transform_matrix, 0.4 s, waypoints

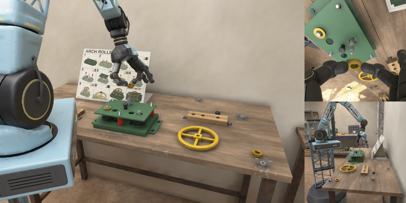R 403 404 178, 13 -29 -95, 94 34 2, 25, tips 0 -26 158, 30 102 174, 0 22 160, -30 95 176. Base. Camera 244 -537 510, 24 88 -40, 96 -27 -1
matrix: -0.320 0.939 0.126 0.403 0.894 0.343 -0.289 0.404 -0.315 0.020 -0.949 0.178; gripper: 0.025; thumb: 0.000 -0.026 0.158; index: 0.030 0.102 0.174; middle: 0.000 0.022 0.160; ring: -0.030 0.095 0.176
base: 0.000 0.000 0.000

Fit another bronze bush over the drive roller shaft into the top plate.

matrix: -0.323 0.940 0.113 0.394 0.896 0.342 -0.284 0.408 -0.306 0.010 -0.952 0.170; gripper: 0.010; thumb: 0.000 -0.018 0.154; middle: 0.000 0.009 0.154
